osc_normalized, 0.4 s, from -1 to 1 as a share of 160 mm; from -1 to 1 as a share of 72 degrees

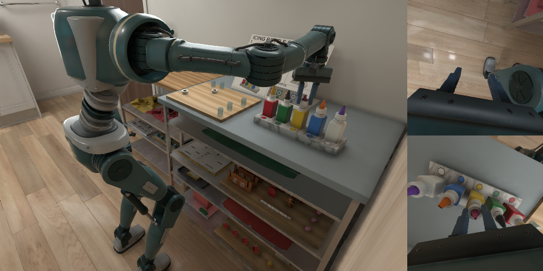R 475 -519 992, -1 -1 -100, -55 83 0, 28. L 143 290 462, -1 -1 -100, -1 -100 1, 61. Base. Camera -311 -790 1309, 61 59 -53, 70 -71 1

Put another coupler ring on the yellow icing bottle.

[0.002, -0.004, -0.001, 0.001, 0.002, -0.109, 0.21, 0.000, 0.000, 0.000, 0.000, 0.000, 0.000, -0.12, 0.000, 0.000, 0.000]
